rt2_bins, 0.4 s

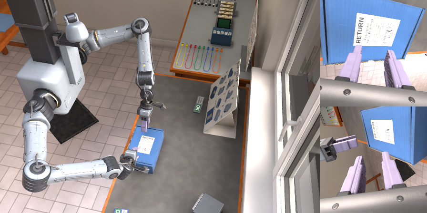R 458 -196 970, 1 82 -57, -1 -57 -82, 30. L 450 6 920, 0 -38 -93, -1 -93 38, 40. Base. Camera 776 -1042 2310, -15 65 -74, 97 23 0

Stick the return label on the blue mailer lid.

0 128 128 128 128 128 128 173 122 181 148 128 128 128 146 128 128 128
